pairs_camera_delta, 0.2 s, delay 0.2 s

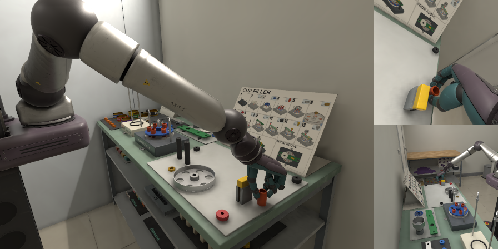R 204 183 552, 5 96 28, 94 -14 32, 18, tips 15 30 125, 24 62 126, 6 63 125, -10 40 66, -22 39 59. Base. Camera 382, -5 -96 -28

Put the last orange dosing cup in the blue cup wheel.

position x=-2 y=-48 z=-14 grip=-16 thumb thumb_x=+1 thumb_y=+11 thumb_z=-2 index index_x=-1 index_y=-4 index_z=-1 middle middle_x=+0 middle_y=-6 middle_z=-2 ring ring_x=+0 ring_y=+0 ring_z=-5 little little_x=+2 little_y=+1 little_z=-5
